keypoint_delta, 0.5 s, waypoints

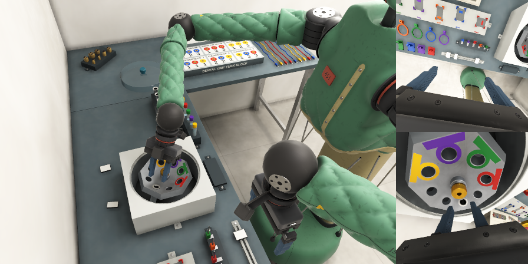R -119 808 565, -21 87 -44, 90 -1 -44, 39. L 160 597 294, 0 100 0, -31 0 95, 110. Base. Camera 947, 1 73 69, 100 -2 0

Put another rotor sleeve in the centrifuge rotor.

R497474667528524559528525558 L501499501499501500499501500 B500500500
